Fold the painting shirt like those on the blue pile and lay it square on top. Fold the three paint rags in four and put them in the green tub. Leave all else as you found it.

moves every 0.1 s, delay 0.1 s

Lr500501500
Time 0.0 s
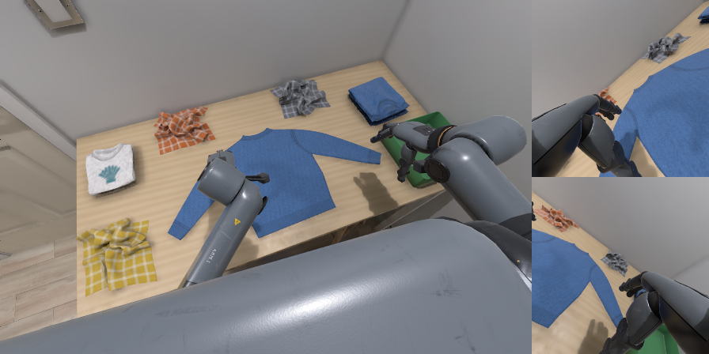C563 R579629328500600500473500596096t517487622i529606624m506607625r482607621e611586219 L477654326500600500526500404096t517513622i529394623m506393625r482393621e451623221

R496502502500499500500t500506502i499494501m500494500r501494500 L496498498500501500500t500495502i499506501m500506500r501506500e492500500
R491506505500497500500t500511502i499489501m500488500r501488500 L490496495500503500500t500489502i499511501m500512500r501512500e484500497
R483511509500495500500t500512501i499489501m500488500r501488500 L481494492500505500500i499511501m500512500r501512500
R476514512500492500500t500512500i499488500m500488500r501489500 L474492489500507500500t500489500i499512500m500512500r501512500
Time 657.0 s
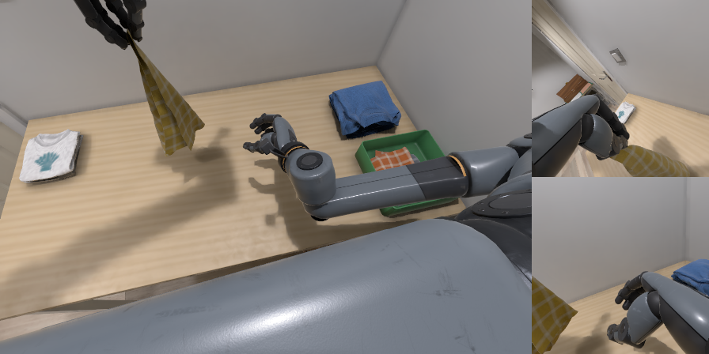C563 R493619335427559534539496592036t517520624i526573624m506573625r485573621e606584292 L446563348498600501598503482000t515461623i523453624m506448626r487452621e409508278

R491501494502509507500e486535482 L501499500500489499500e514487501
R492501495502508507500e486532481 L500500500499490499500e513488500
R493501496502507506500e488526483 L500500500499491499500e512490500
R494501496501505505500e489521485 L500499500500492499500
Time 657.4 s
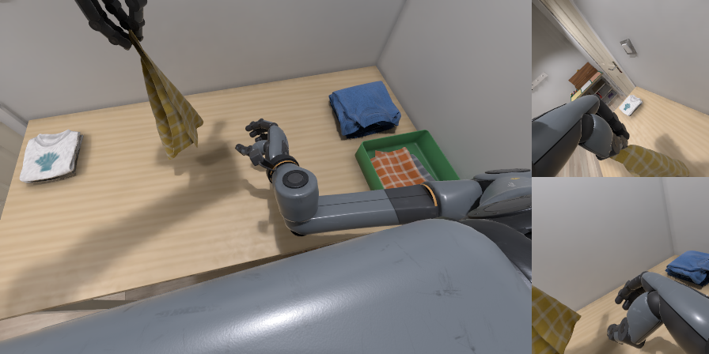C563 R491619334426551544550498587036t517520624i526573624m506573625r485573621e602594286 L447563348499600500600501496000t515461623i523453624m506448626r487452621e414504278

R495500498501504504500e491516488 L501499500500494499500e507494500
R496500498501503503500e492512490 L500500500500496500500
Re496506494 L500500500500498500500
hold
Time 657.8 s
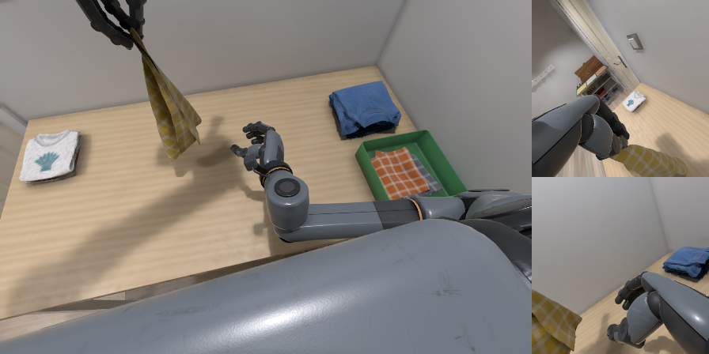C563 R489619334426547549555500583036t517520624i526573624m506573625r485573621e597602280 L447563348500600500600500504000t515461623i523453624m506448626r487452621e417502279

hold
hold
hold
R500500500
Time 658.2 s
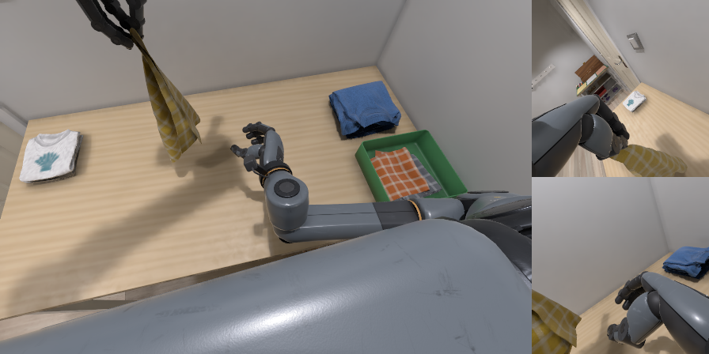C563 R489619334426547549555500584036t517520624i526573624m506573625r485573621e597602280 L447563348500600500600500504000t515461623i523453624m506448626r487452621e417502279

hold
hold
hold
hold
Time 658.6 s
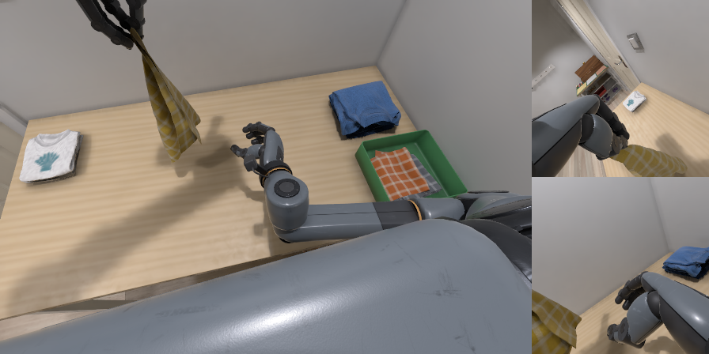C563 R489619334426547549555500584036t517520624i526573624m506573625r485573621e598602280 L447563348500600500600500504000t515461623i523453624m506448626r487452621e417502279

hold
hold
hold
hold
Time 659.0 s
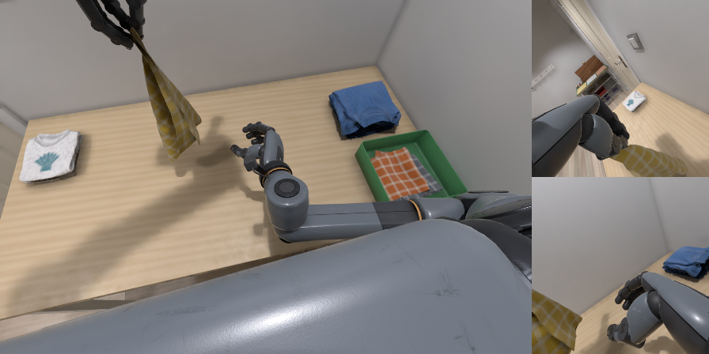C563 R489619334426547549555500584036t517520624i526573624m506573625r485573621e598602280 L447563348500600500600500504000t515461623i523453624m506448626r487452621e417502279

hold
hold
hold
hold
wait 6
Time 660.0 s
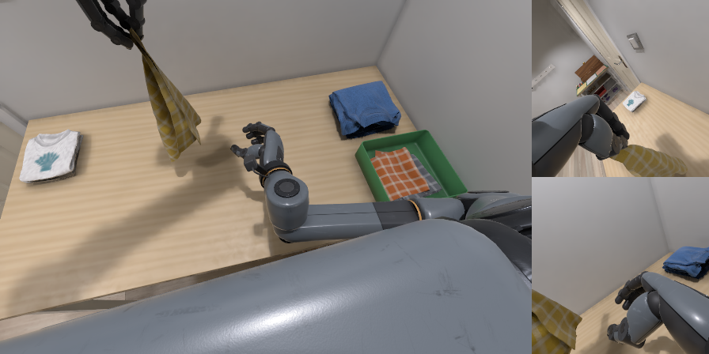C563 R489619334426547549555500584036t517520624i526573624m506573625r485573621e598602280 L447563348500600500600500504000t515461623i523453624m506448626r487452621e417502279

hold
hold
hold
hold
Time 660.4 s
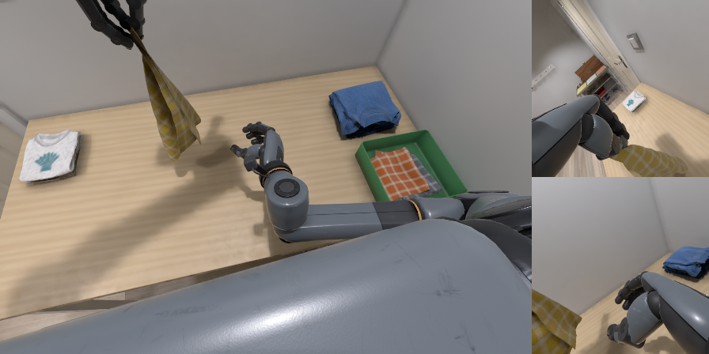C563 R489619334426547549555500584036t517520624i526573624m506573625r485573621e598602280 L447563348500600500600500504000t515461623i523453624m506448626r487452621e417502279

hold
hold
hold
hold
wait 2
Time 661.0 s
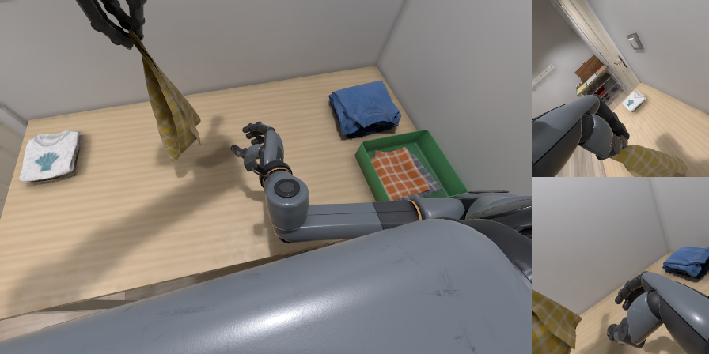C563 R489619334426547549555500584036t517520624i526573624m506573625r485573621e598602280 L447563348500600500600500504000t515461623i523453624m506448626r487452621e417502279

hold
hold
hold
hold
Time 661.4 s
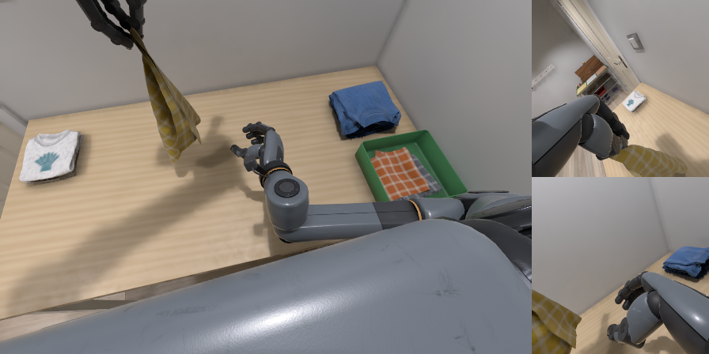C563 R489619334426547549555500584036t517520624i526573624m506573625r485573621e598602280 L447563348500600500600500504000t515461623i523453624m506448626r487452621e417502279

hold
hold
hold
hold
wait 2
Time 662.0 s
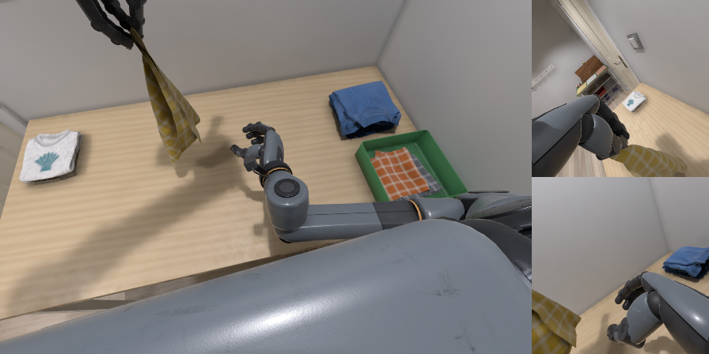C563 R489619334426547549555500584036t517520624i526573624m506573625r485573621e598602280 L447563348500600500600500504000t515461623i523453624m506448626r487452621e417502279

hold
hold
hold
hold
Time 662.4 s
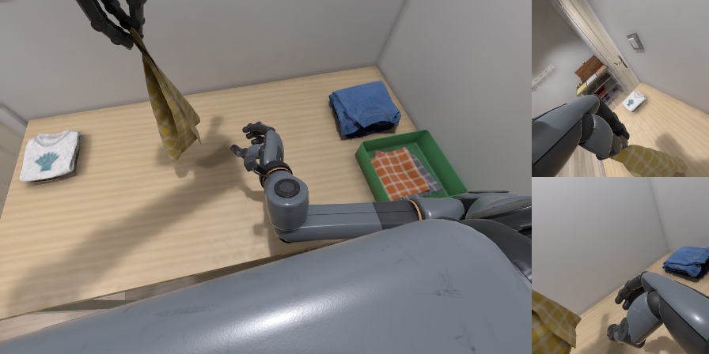C563 R489619334426547549555500584036t517520624i526573624m506573625r485573621e598602280 L447563348500600500600500504000t515461623i523453624m506448626r487452621e417502279

hold
hold
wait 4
R498500498500502500500t500504500i500497500m500496500r500496500
R495500496500503501500t500505500i500496500m500495500r500495500e490512490
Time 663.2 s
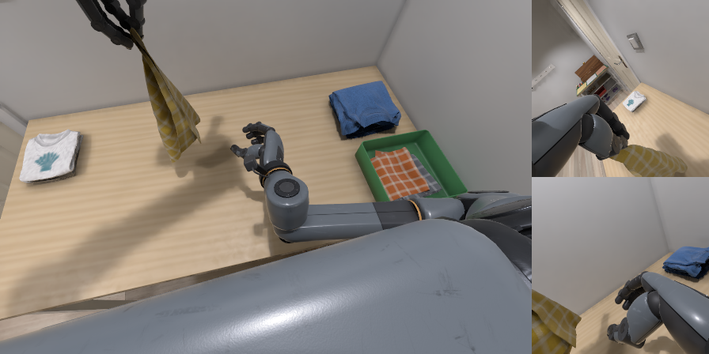C563 R489619334426547549555500583036t517520624i526573624m506573625r485573621e597602280 L447563348500600500600500504000t515461623i523453624m506448626r487452621e417502279

R493501494501504501500i500496500e486517485
R491501492502505501500t500503500i500499500m500499500e482518486
R489501492502506502500t501510498i500495499m500497499
R488501492501507502500t500501500i500499500m500499500
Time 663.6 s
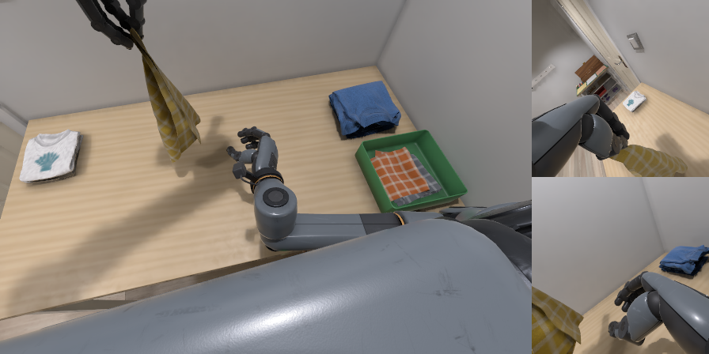C563 R485620331430544556562500579025t517527623i526569624m506568625r486568621e590610274 L447563348500600500600500504000t515461623i523453624m506448626r487452621e417502279

R488501493501507502500t500506498i500496499m500498499
R488501494502507502500t499495501i500501501m500501501
R488501495502507502500
R488500495502507502500m500501500
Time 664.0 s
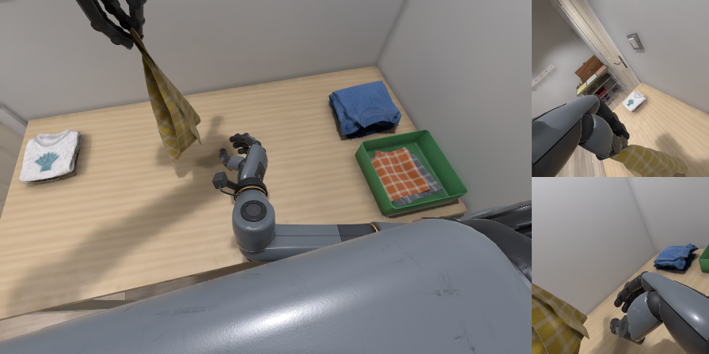C563 R481620329434542563569500572022t517529623i525567624m506567625r486568621e582615272 L447563348500600500600500504000t515461623i523453624m506448626r487452621e417502279

R487501496502507501500
R487501497501507501500
R487501498501507502500
R487501499502507502500
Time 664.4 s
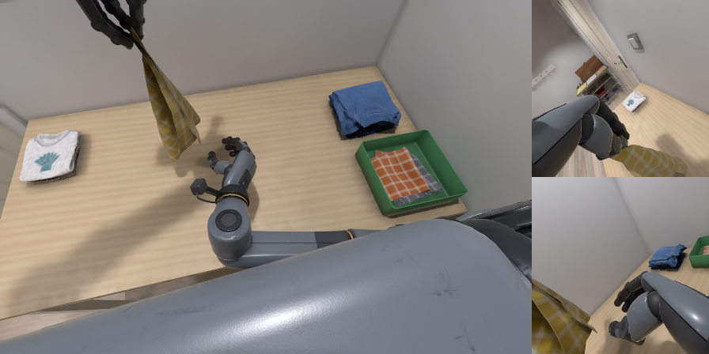C563 R475621328442539571577500563026t516526624i525568625m506568624r486568621e569619270 L447563348500600500600500504000t515460623i523453624m506448626r487452621e417502279

R487501500502507501500e475506491
R487501500502507501500e474505488
R488502501502506501500
R489502502501506501500
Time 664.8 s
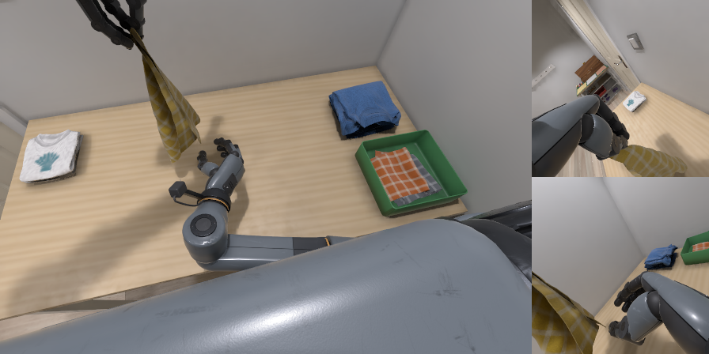C563 R471621328448536578583500556026t516525624i525568625m506568624r486568621e561621267 L447563348500600500600500504000t515460623i523453624m506448626r487452621e417502279

R491501502501505501500
R494500502501503501500
R497500501
hold
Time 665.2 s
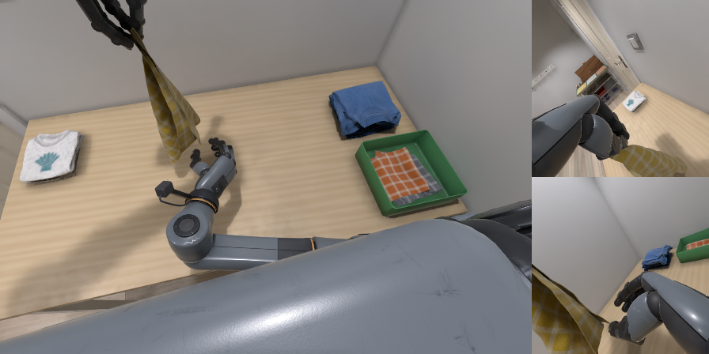C563 R468622329453534581586500550026t516525624i525568625m506568624r486568621e553622266 L447563348500600500600500504000t515460623i523453624m506448626r487452621e417502279

hold
hold
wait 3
R499500502
R498500505
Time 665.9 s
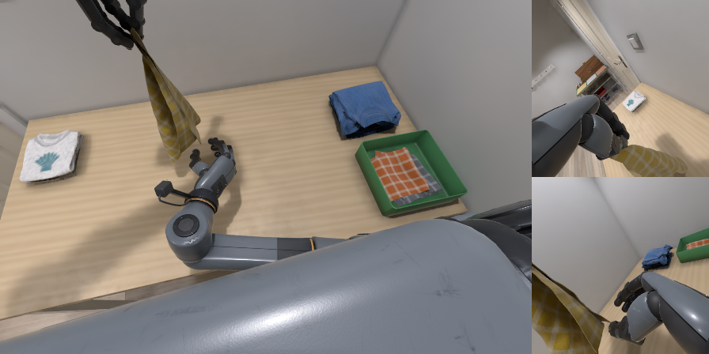C563 R467622329452534581586500551026t516525624i525568625m506568624r486568621e553622266 L447563348500600500600500504000t515460623i523453624m506448626r487452621e417502279

R497500508
R497500509
R497500510
R496499510
